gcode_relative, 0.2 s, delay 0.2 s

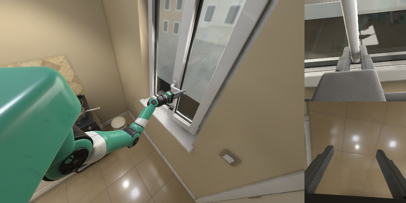R 372 -268 981, 0 0 -100, -80 -60 0, 80. L 465 631 1418, 92 38 1, 0 0 100, 16. Base. Head 86 43. Camera 206 83 1860, 5 73 -68, 100 -7 0

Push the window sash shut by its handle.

T2 G91 G1 X4.3 Y4.0 Z-0.2 A0.2 B-0.4 C-1.5 S0.4
